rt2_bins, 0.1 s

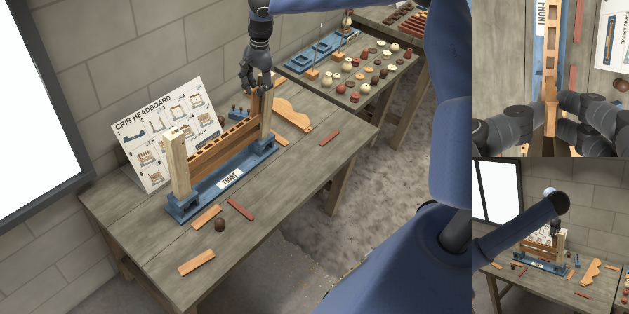R 847 -255 1056, 2 1 -100, 99 16 2, 6, tips 0 -14 176, 15 14 178, -15 15 178. Base. Camera 8 436 1889, 55 -40 -74, -58 -81 1

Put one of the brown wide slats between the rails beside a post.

0 128 128 126 128 128 128 255 128 128 128 128 128 128 128 128 128 128 128 128
